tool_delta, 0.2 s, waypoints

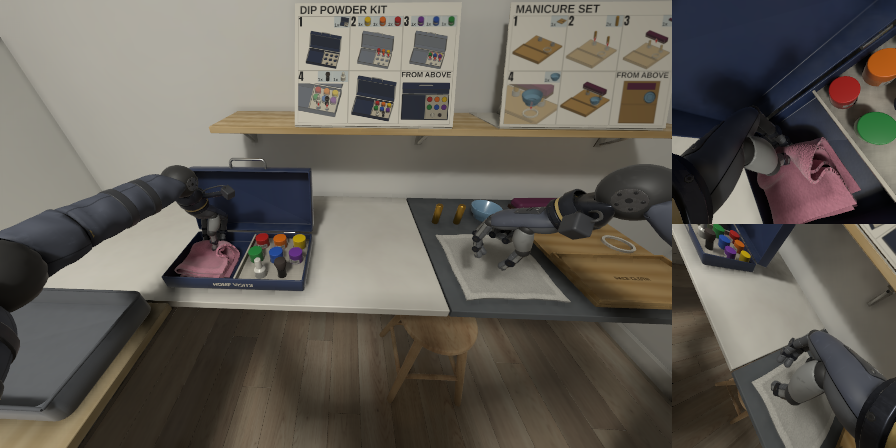R 324 344 352, 0 100 0, -54 0 84, 30, tips 15 24 124, 24 69 126, 7 69 126, -10 40 66, -21 39 59. L -341 459 523, -1 94 -34, -3 -34 -94, 2, tips 6 -33 124, 21 -46 124, 5 -53 127, -13 -48 122, -28 -49 109. Base. Head -4 36. Camera 497, 0 59 81, 100 0 0

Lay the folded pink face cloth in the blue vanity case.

R500500500500500500501t500500500i500500500m500501500r500500499l500500500 L500500500500500500499t510486496i500496499m499497497r501493499l499490501 B500500500
